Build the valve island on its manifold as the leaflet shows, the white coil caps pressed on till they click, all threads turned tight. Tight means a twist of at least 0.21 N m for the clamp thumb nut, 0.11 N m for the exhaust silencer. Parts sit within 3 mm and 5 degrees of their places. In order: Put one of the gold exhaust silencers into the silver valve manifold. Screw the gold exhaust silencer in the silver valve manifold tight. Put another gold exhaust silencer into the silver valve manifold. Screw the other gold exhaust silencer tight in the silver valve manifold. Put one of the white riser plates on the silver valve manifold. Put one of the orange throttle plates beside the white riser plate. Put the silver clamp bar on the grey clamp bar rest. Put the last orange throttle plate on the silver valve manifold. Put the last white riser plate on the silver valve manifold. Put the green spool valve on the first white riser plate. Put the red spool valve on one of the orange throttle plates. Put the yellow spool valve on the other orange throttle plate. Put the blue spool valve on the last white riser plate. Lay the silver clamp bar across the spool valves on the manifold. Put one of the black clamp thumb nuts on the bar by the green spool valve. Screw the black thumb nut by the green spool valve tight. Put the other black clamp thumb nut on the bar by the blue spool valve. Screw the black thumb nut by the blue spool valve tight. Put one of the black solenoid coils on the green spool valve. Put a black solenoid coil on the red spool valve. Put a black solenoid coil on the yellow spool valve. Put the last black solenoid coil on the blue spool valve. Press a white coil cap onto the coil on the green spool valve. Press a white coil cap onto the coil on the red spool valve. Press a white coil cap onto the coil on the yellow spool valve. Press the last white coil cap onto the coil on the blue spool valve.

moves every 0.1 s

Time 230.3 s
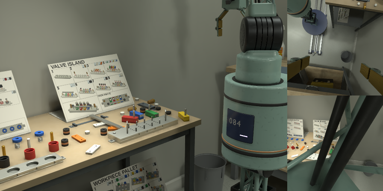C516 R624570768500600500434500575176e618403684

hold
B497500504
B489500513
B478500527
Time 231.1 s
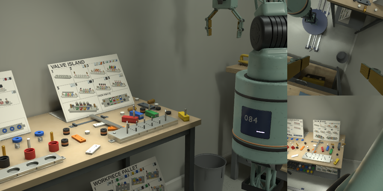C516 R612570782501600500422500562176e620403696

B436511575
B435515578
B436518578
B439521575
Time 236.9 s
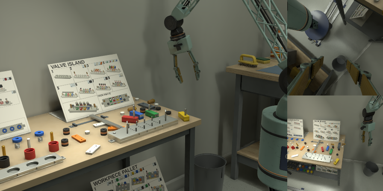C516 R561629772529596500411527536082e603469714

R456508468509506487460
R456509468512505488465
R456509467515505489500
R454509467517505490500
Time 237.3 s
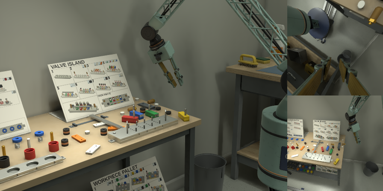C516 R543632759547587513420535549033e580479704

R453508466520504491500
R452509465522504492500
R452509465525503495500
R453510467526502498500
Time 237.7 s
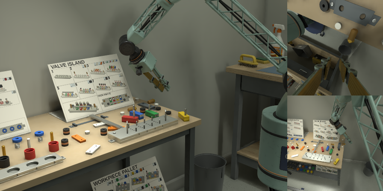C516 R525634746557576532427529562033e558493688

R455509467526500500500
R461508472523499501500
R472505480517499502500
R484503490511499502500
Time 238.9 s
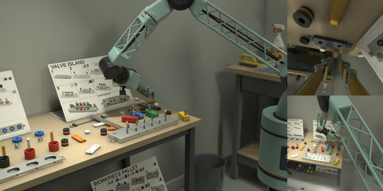C516 R505641731556557559428500569033e541510670

R500519500
R500512500
R500506499
hold
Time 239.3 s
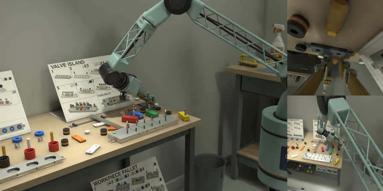C516 R505647731557557559428500569033e538514670

R500500500
hold
R500500500499500500467
R500500500
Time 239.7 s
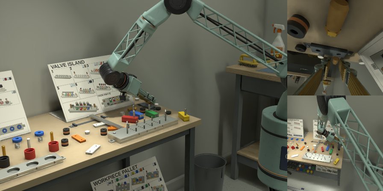C516 R505647731556557559427500569033e538514670

R500500500500500500500
hold
hold
hold
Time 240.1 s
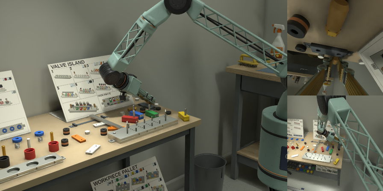C516 R505647731556557559427500569020e538514670

R500499500
R501491498
R502484495498500499500
R503483487490498496500
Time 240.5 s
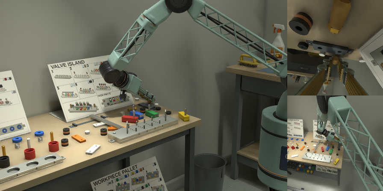C516 R505645731557557559427501569020e540511670

R505487481480497492500
R507489473472496490500
R509491467467495490500
R509492463465494492500
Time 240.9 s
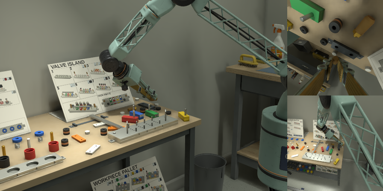C516 R508639719560568542424533556020e545504671

R509493463465493494500
R509492463464492496500
R510492463464492499500
R510491462464491502500
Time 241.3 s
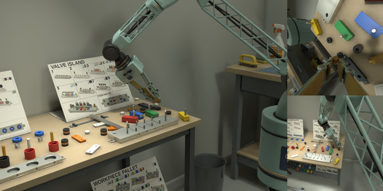C516 R511637706561577518422556527020e552497675

R510491461464491505500
R509491461465490508500
R509491461466490511500
R509490461467490514500
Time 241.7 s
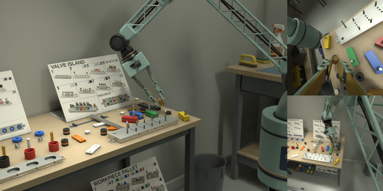C516 R516633687553584486416550481020e561488679

R509490461468489517500
R508492464470489519500
R507495468473490520500
R506504473480493517500
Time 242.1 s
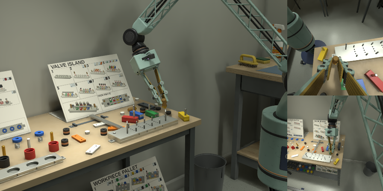C516 R520630674539584462413520454020e572479682

R506513478488497511500
R503517487494499505500
R501514495
R500507500
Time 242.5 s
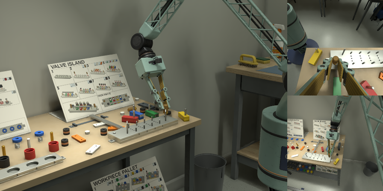C516 R521635666530582451415500448020e572479684

hold
hold
hold
hold
R500501500
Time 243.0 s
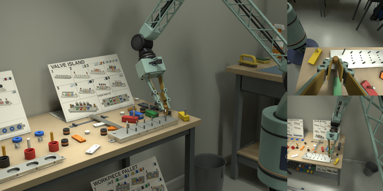C516 R521636666529582451415500448020e572479684

R499502500
R499503501
R499504501
R499505500
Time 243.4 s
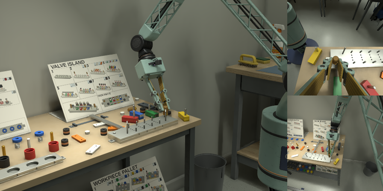C516 R521637666530582451415500448020e571480684

R499505500
R500504500
hold
R500501500
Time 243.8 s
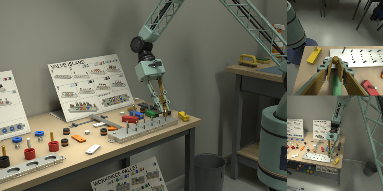C516 R521639666529582451414500448020e570481685

hold
hold
R500500500
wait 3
R500500500500500500512
hold
hold
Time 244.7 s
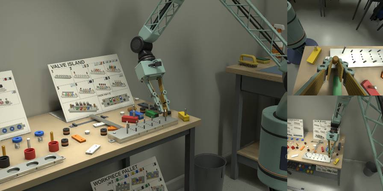C516 R521639666530582451415500448021e570481685

hold
hold
hold
R500500500501499501500
R501500500504496502500
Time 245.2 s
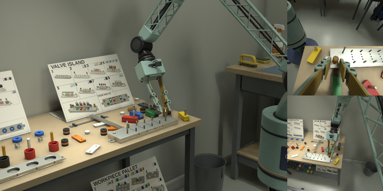C516 R521639666529582451415500448033e570481684

R502500498507491505500
R502499496512484509500
R503498496516478513500
R503496495518474517500
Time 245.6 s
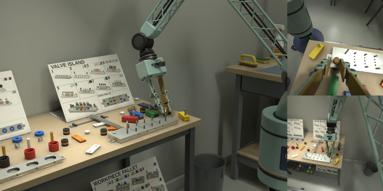C516 R522639665527591470428499431033e576474674

R503496495518473519500
R503495494515474520500
R502495495512478518500
R502496497508485514500
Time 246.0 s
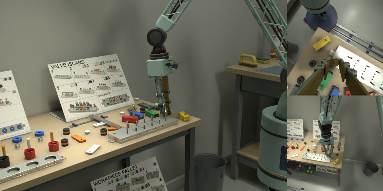C516 R523638663508600496457499410033e591462660

R501498498504491508500
R501499499502496503500
hold
hold
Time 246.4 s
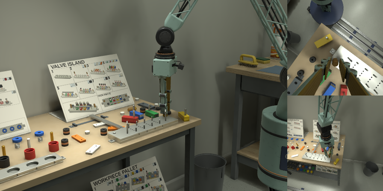C516 R523637662500600500465500406033e596459658

hold
R500501500500500500467
hold
R500500500
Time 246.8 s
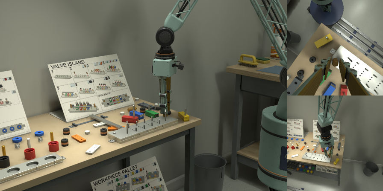C516 R523637662500600500465500406031e596460658

hold
hold
hold
R500500501500507500500
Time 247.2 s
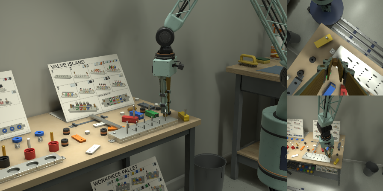C516 R523637662500600500465500406020e596460658

R500500501500522500500
R500500501500535500500
R500500501500541500500
R500500501500542500500
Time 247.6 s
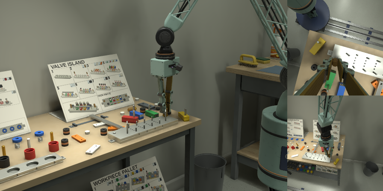C516 R523637662500600500429500430020e596460658

R500500501500542500500
R500500501500541500500
R500500501500541500500
R500500501500542500500
